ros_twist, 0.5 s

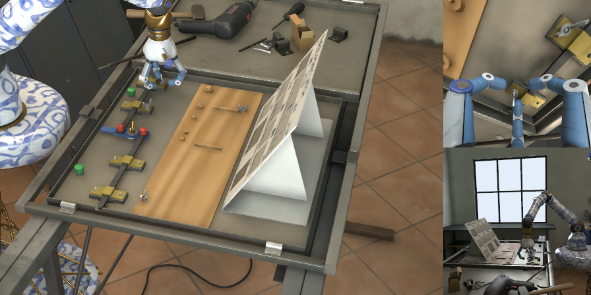R 419 266 928, 0 0 -100, -100 -5 0, 41, tips 0 -28 132, 24 14 132, -24 16 133. Base. Camera 1014 -1362 2024, -20 77 -61, 97 26 1

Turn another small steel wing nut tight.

twist: {linear: {x: -0.039, y: 0.042, z: -0.002}, angular: {x: 0.00, y: 0.00, z: 0.00}}
gripper: {position: 0.040}
thumb: {thumb_x: 0.000, thumb_y: 0.000, thumb_z: 0.000}
index: {index_x: 0.000, index_y: 0.000, index_z: 0.000}
middle: {middle_x: 0.000, middle_y: 0.000, middle_z: 0.000}
cmd_vel: {linear: {x: 0.000, y: 0.000}, angular: {z: 0.000}}
